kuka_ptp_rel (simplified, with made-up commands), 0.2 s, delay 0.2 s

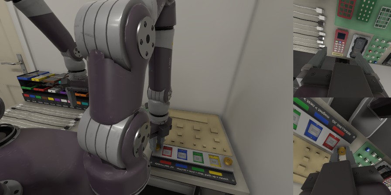R joints 14 9 30 134 2 6 119, 270 -239 39, 0 0 -100, -71 70 0, 24. L joints -20 13 1 132 0 34 19, 332 93 143, 0 0 -100, 0 -100 0, 94. Torso joints 650. Base. Camera -128 -286 438, 88 19 -44, 22 -98 1

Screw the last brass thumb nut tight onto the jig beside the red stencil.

R: PTP_REL {A1 0.01, A2 0.01, A3 0.31, A4 -0.24, A5 -0.87, A6 0.04, A7 -16.26}
R: GRIP(39.2)
